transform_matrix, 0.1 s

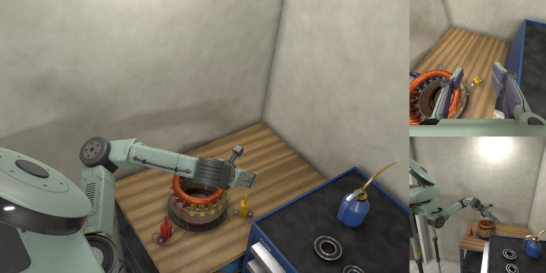R 750 54 1051, 72 20 -66, 29 -96 2, 60. Base. Camera 107 -551 1989, 46 58 -67, 81 -59 5
matrix: 0.626 0.292 0.724 0.750 0.209 -0.956 0.205 0.054 0.752 0.023 -0.659 1.051; gripper: 0.060
base: 0.000 0.000 0.000

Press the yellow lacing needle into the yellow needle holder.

done
